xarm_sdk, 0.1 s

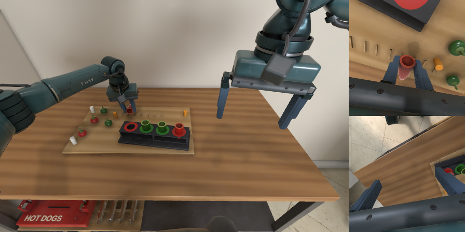R 387 -66 273, 0 0 -100, 0 100 0, 110. L 594 349 54, 16 -2 -99, -32 95 -7, 30. Base. Camera 111 21 482, 74 19 -65, 25 -97 0
right.set_servo_cartesian([386.5, -66.3, 273.3, 180.0, 0.0, 180.0])
right.set_gripper_position(850)
left.set_servo_cartesian([594.4, 349.4, 54.3, -175.9, 8.4, -160.9])
left.set_gripper_position(229)
base.move(0.0, 0.0, 0.0)

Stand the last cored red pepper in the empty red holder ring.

right.set_servo_cartesian([386.6, -66.2, 273.3, 180.0, 0.0, 180.0])
left.set_servo_cartesian([587.4, 345.4, 70.2, -172.4, 1.5, -155.0])
left.set_gripper_position(212)
base.move(0.0, 0.1, 0.0)
